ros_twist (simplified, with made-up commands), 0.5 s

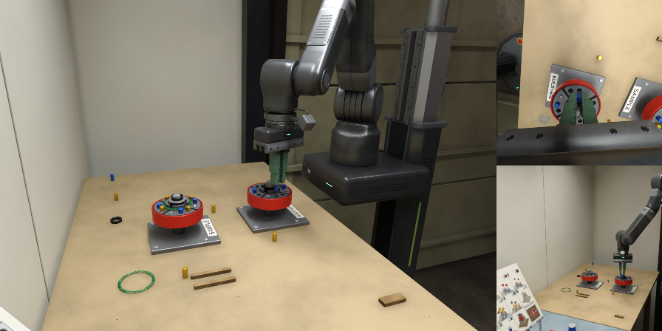R 390 189 119, 0 0 -100, 94 34 0, 9. Base. Camera 691 882 395, -30 -90 -31, -95 31 1

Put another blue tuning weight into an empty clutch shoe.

twist: {linear: {x: 0.000, y: 0.000, z: -0.036}, angular: {x: 0.00, y: 0.00, z: 0.00}}
gripper: {position: 0.001}
cmd_vel: {linear: {x: 0.000, y: 0.000}, angular: {z: 0.000}}
